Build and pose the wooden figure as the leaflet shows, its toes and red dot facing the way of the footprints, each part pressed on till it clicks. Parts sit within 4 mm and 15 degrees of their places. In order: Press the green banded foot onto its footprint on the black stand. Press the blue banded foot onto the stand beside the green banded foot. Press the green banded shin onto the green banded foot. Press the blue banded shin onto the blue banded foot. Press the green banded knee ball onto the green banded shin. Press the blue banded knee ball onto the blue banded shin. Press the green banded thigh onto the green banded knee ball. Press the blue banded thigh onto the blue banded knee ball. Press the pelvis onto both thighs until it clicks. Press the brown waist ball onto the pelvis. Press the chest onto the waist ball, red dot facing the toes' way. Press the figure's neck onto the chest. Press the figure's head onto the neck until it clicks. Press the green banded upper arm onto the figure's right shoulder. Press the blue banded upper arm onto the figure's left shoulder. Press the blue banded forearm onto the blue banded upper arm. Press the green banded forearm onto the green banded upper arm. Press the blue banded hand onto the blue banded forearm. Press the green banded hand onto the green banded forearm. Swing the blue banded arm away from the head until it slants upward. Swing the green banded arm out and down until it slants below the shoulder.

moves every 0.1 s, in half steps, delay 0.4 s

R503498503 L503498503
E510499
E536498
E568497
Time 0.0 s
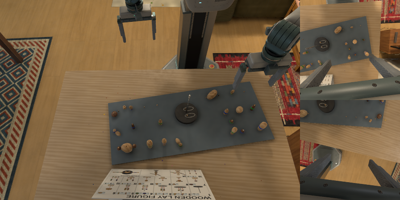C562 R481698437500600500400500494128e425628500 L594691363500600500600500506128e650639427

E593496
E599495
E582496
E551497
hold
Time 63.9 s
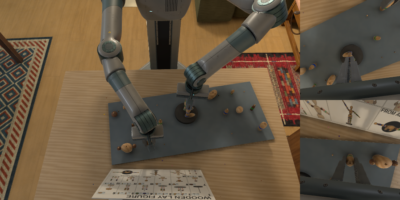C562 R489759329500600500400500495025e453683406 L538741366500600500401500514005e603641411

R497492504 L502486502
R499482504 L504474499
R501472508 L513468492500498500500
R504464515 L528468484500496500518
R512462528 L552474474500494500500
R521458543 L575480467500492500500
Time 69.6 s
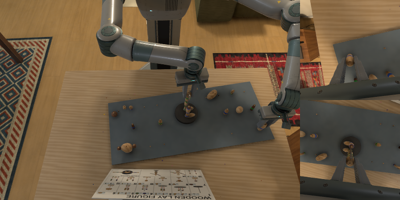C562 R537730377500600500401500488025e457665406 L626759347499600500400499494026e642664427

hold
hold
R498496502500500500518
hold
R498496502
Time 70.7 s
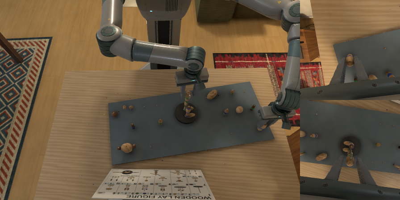C562 R536730376500600500401500488043e456664406 L626759347499600500400499494026e642664427

R485454504 L468462512
R477454503500500500482 L446462515
R461458503 L417460519500498500500
R443464501 L394458523500496500500e472466482
R419478502 L380458523500494500500
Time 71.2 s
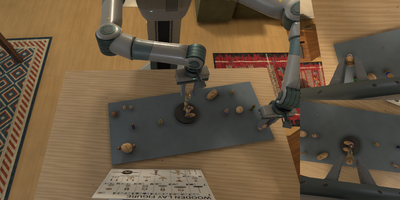C562 R536726376500600500401500488043e456662406 L625756347500600500400500494026e642662428

R401494501 L372456522
R385512499 L370458519502496500500
R379524498 L370458519502496500500
R375534496502502500500 L373458518502496500500e438470466
R375540496e394526523 L373456518500496500500e434466467
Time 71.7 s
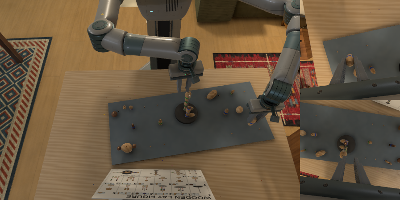C562 R528718376500600500401500488025e448657407 L608748351500600500400500492026e640655427

R375544496500504500500 L372454520e431466469
R375548496 L374454522500498502500e429470469
R377550496500504500500 L374454526
R380552494 L375456528
R379554496500504502500 L379456533
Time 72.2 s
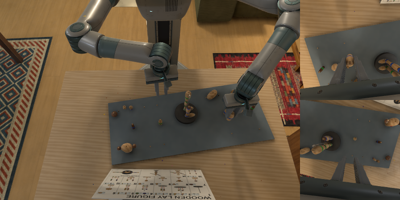C562 R503723375500600500401500488025e425661410 L582739354500600500401500489026e629648421

R381558497500504502500 L384458537
R383558497 L400466539
R385562499500504500500 L420474538
R387564499 L446484531
R393566500500504502500e438530544 L464494526
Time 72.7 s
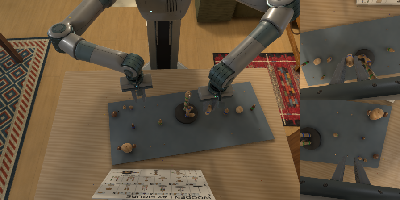C562 R477734374501600500400501490025e404668417 L555730359500600500401500488026e615640416

R407564502 L480504518e481498493
R425558504500502502500 L491510511
R449548503 L497508506
R469540502
R488524502
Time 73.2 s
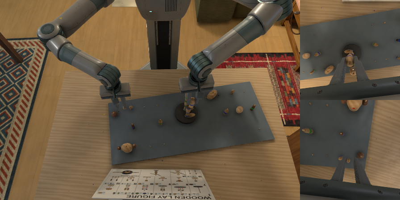C562 R453748373501600500400501493025e387676427 L539725365500600500401500488026e606636414

hold
R500500502
hold
hold
R502498502
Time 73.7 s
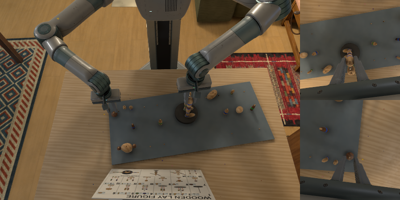C562 R442758373500600500400500494025e382680432 L537727366500600500401500488026e605636414

hold
R506498503
hold
L504498503
hold
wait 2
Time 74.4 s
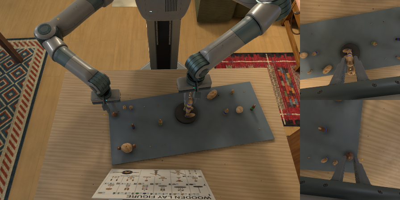C562 R442759373500600500400500494025e381680432 L537727366500600500401500488026e605636414

L499502504
L499504506
L501510506498498500500
L501512504
L502514502
L502514502
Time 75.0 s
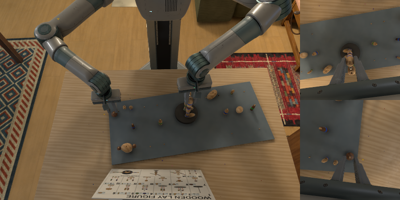C562 R442758373500600500400500494025e382680432 L538727367500600500401500488026e605636414

L502514502
L502514502
L502518502
R502498500 L502520502
L502522502
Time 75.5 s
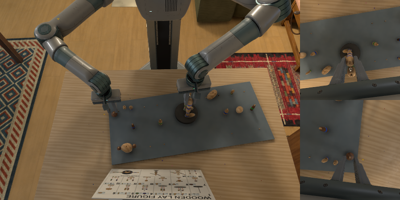C562 R442758373500600500400500494025e382680432 L537730367500600500401500487026e605637413

L502518502
L502508502
L504498503
L502496502
hold
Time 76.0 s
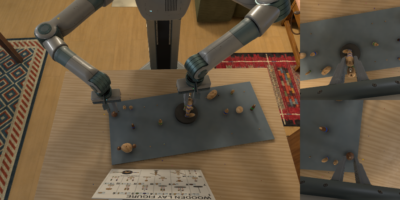C562 R442758373500600500400500494025e382680432 L537731367500600499401500487026e605637413

L501496504
hold
hold
hold
L502496502500500500518
hold
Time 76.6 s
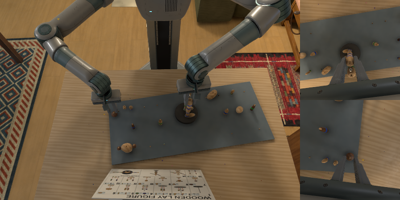C562 R442759373500600500400500494025e382680432 L537731367500600500401500487026e605637413

hold
hold
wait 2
L501492504
L501484504500502500500
L499474508500504500500
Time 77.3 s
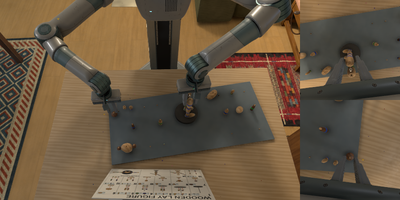C562 R442758373500600500400500494025e382680432 L537730367500600499401500487044e605637413

L500470514500510500500
L499468524500516500500
L500470532500522500500
R502498502 L502470543500528500500
L509474554500534500500
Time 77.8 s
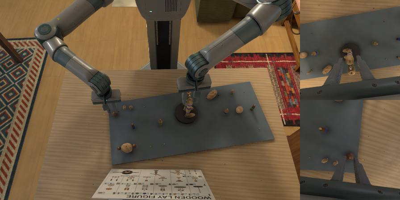C562 R442758373500600500400500494025e382680432 L537728367500600499401500489044e606636414

L518482561500540500505
L528496566502542500500
L540512564502542500500e550506521
L552530563502542500500
L567548557500544500500
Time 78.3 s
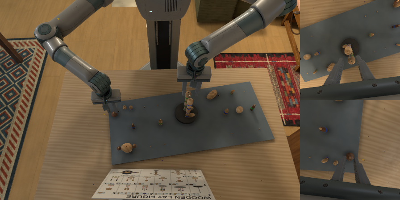C562 R442758373500600500400500494025e382680432 L538722375500600499400500508047e609632416

L578564553500544500500
L585574545500544500500
L588580538502542500500
L588584534502542498500e569556525
L587584528500544498500e567556529
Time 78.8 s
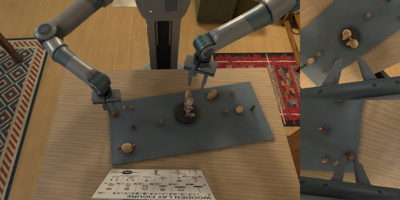C562 R442758373500600500400500494025e382680432 L548727388500600499408500539049e621634422

L578580524500542498500e555552525
L564572520500538500500e546548522
L547562514500530500500
L529550510500520500500
L515538506
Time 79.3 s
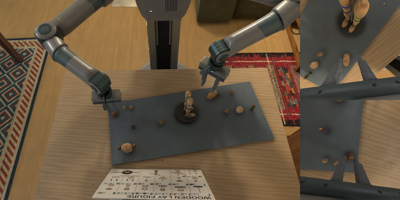C562 R442758373500600500400500494025e382680432 L566744395500600500425500566049e637645428

hold
hold
hold
hold
hold
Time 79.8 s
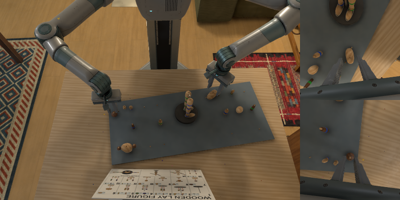C562 R442758373500600500400500494025e382680432 L574756397500600500437500578049e644653431

hold
hold
L498498502
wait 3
L500514502
L502532502e499532492
L502546502500502500500e501550490
L502548502e499552490
L502540502
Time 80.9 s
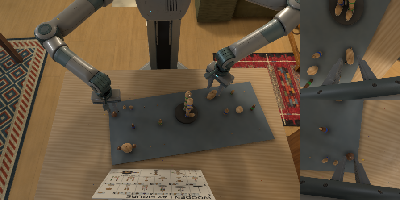C562 R442758373500600500400500494025e382680432 L574757397500600500437500578049e644654431

L500532502
L499520504
L499512504
L500506502
hold
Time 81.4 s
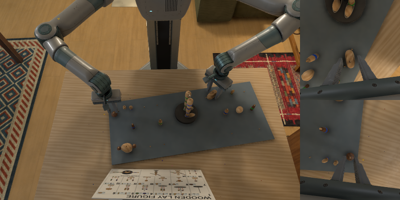C562 R442758373500600500400500494025e382680432 L574765397500600500438500578049e644662429

hold
L500498502500500500460
L500498502500500500460
L500498502500500500466
hold
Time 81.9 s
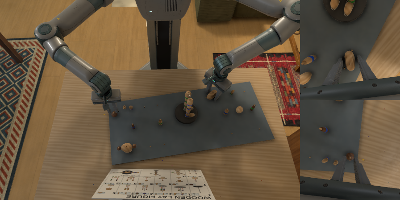C562 R442758373500600500400500494025e382680432 L574768397500600500438500578049e644664429

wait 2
L499488504
L500476502
L498466502498496500500
L494462497498492500500
L485454492500482500500
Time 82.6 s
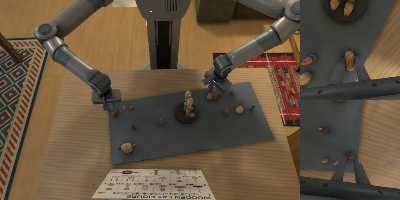C562 R442758373500600500400500494025e382680432 L574768397500600500438500578031e644664429

L478442483500474500500
L468426468500464500500e470458482
L459412456500458500500e459450476
L452402447500456500500e447444471
L447396441500454500500
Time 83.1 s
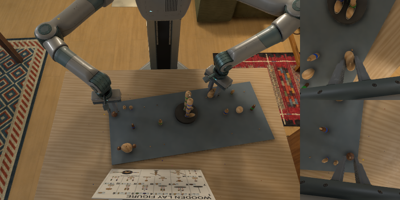C562 R442758373500600500400500494025e382680432 L573762396500600500435500576031e644661429

L446396438500454500500
L442396438500454500500
L439400442500454500500
L435402445500454500500
L429412456500454500500e419450473
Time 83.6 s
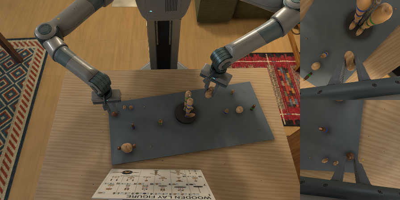C562 R442758373500600500400500494025e382680432 L565744387500600500415500553031e637650425

L426422466498454500500
L428442481498456500500
L435458491498458500500
L448480499500464500500
L461496503500470500500
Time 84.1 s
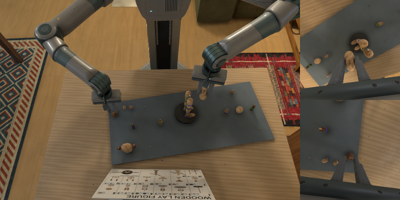C562 R442758373500600500400500494025e382680432 L552724374500600501402500522031e622640420

L477510503
L490516503500490502500
L497514504
hold
hold
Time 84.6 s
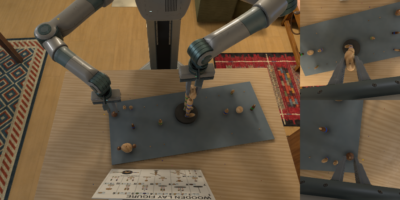C562 R442758373500600500400500494025e382680432 L538716371500600500400500493031e610633416

hold
hold
hold
R502510502 L500500500
R502522502 L500502500
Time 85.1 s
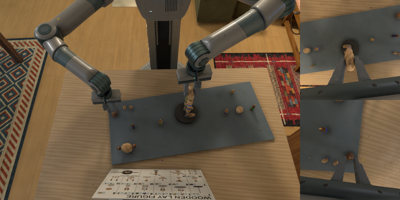C562 R442758373500600500400500494025e382680432 L537718372500600500401500488031e609634416

R502530502 L500508502
R502530502 L502512502
R502522502 L502514502
R502512502 L502514502
L502520502
R500502500500500500474 L502526502
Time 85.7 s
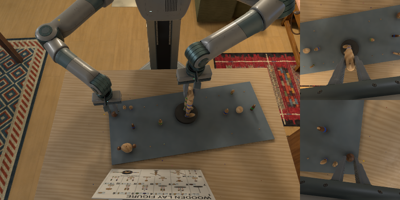C562 R442762373500600500400500494025e382681432 L537719371500600500401500488031e609635415

L502530502
L502534502
hold
R502500500 L504530503
L504518503
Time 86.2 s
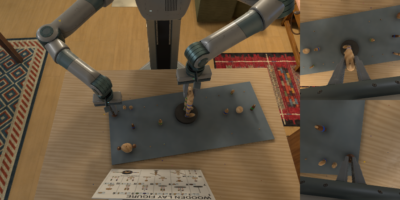C562 R442764373500600500400500494005e382683432 L537720371500600499401500488031e608635415

L504508503
L504506503
hold
hold
hold
hold
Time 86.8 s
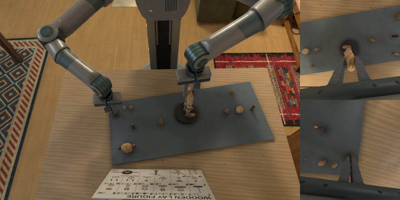C562 R442764373500600500400500494004e383683432 L536720371500600500401500488031e608636415

L504502502
L504498503
hold
hold
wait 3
L502492502
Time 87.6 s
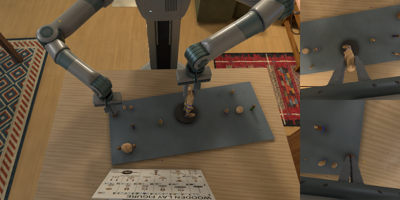C562 R442764373500600501400500494004e382683432 L537720371500600500401500488031e609636415

L502488502
L502486502
L502490502
hold
L502496502
hold
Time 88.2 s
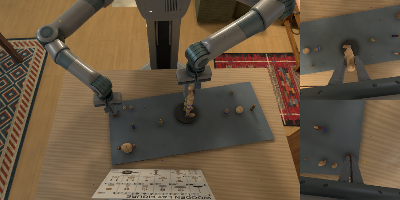C562 R442764373500600500400500494004e382683432 L537719371500600500401500488030e609635415

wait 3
L502500502
hold
hold
L502500502497500510500
L500502502496500518500
L502502502496500518500
L502502502
L502506502
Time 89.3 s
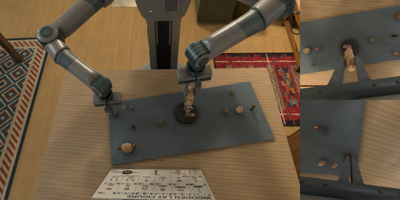C562 R442764373500600500400500494004e382683432 L537719372499600500401499488030e609635415

L498510502
L500510502
L500508502
hold
hold
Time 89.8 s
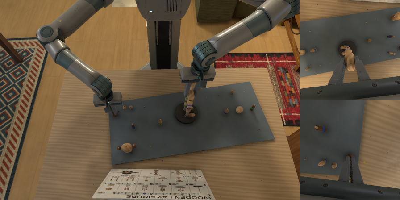C562 R442764373500600500400500494004e382683432 L537720371491600498401491488030e615637417

hold
L502502502
L502506502500500500519
hold
hold
hold
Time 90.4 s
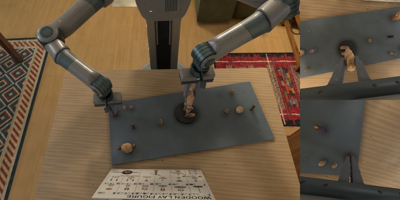C562 R442764373500600500400500494004e382683432 L537721371491600498401491488030e615638416

L500498502
L500490502e494490501
L500480502e494488501
L502468502
L501462504
L501462504
